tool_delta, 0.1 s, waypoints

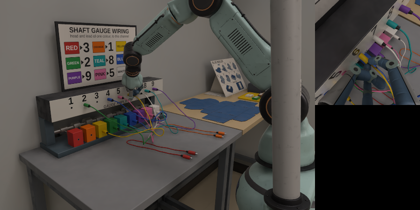R -119 265 1113, -9 79 61, 83 40 -40, 16, tips 0 28 100, 9 5 143, -8 5 144. Base. Camera 1295, 0 27 96, 100 -1 0

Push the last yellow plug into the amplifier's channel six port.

R500495504500500501485t500500502i487494492m514494492 B499500500
